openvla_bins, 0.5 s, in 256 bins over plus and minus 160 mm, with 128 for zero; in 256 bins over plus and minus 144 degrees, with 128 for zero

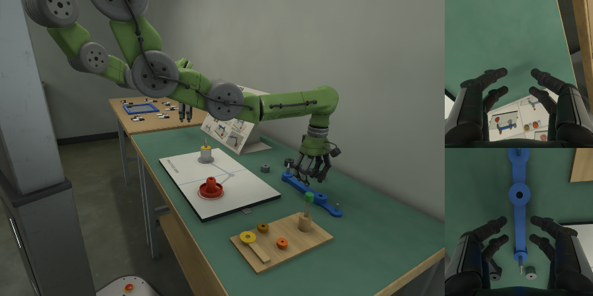R 287 98 836, -2 92 38, -90 15 -41, 38, tips 19 -27 147, 18 27 147, -18 27 146, -18 -27 147. L -189 -156 1333, -1 92 38, 2 -38 92, 38, tips 18 27 147, 18 -27 147, -18 -27 147, -18 27 147. Base. Camera 461, 2 -93 -38

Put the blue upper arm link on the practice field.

127 147 132 128 128 128 77 128 128 128 128 128 128 128 128 128 128 128 128 128 128 128 128 128 128 77 128 128 128 128 128 128 128 128 128 128 128 128 128 128 128
